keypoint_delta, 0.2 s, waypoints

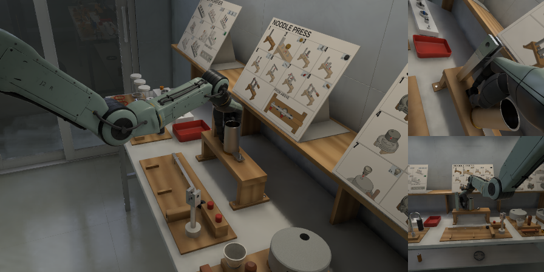R 85 599 1102, 0 100 0, 51 0 86, 10, tips 16 35 149, 23 75 151, 8 54 84, -14 50 75. Camera 746, 1 49 87, 100 -2 0

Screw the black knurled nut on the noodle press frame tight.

R499500500503500504499500496t504498499i498502499m500500500r500500500
